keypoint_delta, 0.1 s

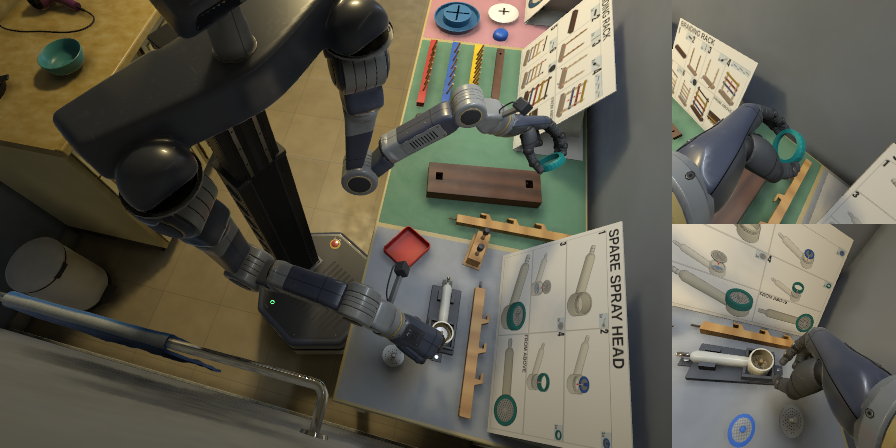R 130 925 181, 21 97 14, 82 -10 -56, 8, tips 15 30 124, 15 63 125, 7 44 74, -10 40 66, -21 39 59. L 416 777 535, 49 65 -59, -77 0 -64, 52, tips 16 -13 124, 24 -79 126, 7 -80 126, -10 -43 56, -22 -42 51. Base. Camera 1009, -7 89 45, 100 8 0

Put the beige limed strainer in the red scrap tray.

R540501519461506478475508484t500500500i500500500m500500500r500500500l500500500 L500500500511500509489500491t501481497i498510499m500509498r500501500l501501500 B500500500
